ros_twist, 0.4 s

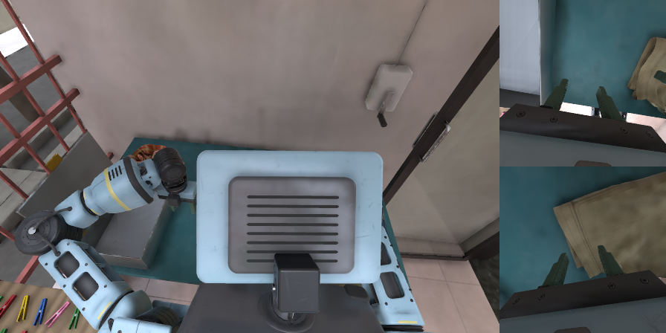R 496 105 818, -1 -7 -100, 2 -100 7, 56. L 450 321 883, 0 0 -100, 0 -100 0, 54. Base. Camera 43 57 1569, 67 9 -74, 15 -99 2

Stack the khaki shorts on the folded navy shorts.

right_twist: {linear: {x: 0.000, y: 0.000, z: 0.000}, angular: {x: 0.00, y: 0.00, z: 0.00}}
right_gripper: {position: 0.056}
left_twist: {linear: {x: 0.000, y: 0.000, z: 0.000}, angular: {x: 0.00, y: 0.00, z: 0.00}}
left_gripper: {position: 0.054}
cmd_vel: {linear: {x: 0.003, y: 0.018}, angular: {z: 0.000}}
